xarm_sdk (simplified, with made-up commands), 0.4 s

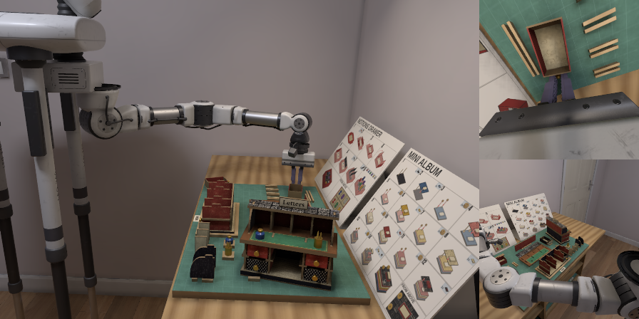R 890 -9 39, -2 -7 -100, -94 33 0, 10. Base. Camera 480 -1208 506, 16 94 -29, 99 -16 3
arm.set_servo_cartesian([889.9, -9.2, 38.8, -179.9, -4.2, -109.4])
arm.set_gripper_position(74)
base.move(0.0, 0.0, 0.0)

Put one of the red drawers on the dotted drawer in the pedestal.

arm.set_servo_cartesian([883.7, -13.0, 58.7, -179.9, -4.2, -107.9])
arm.set_gripper_position(3)
base.move(0.0, -0.1, 0.0)
